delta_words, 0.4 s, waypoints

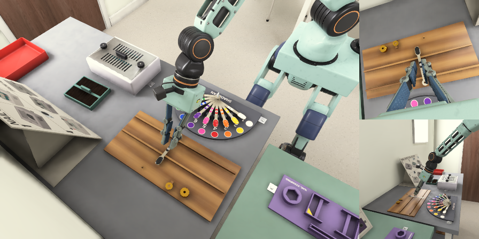R -45 606 352, -26 89 -39, -83 0 56, 16. Base. Camera 667, -2 82 57, 100 3 0

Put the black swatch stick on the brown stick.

R left 1 down 25 away 1 tipleft 1 B500500500
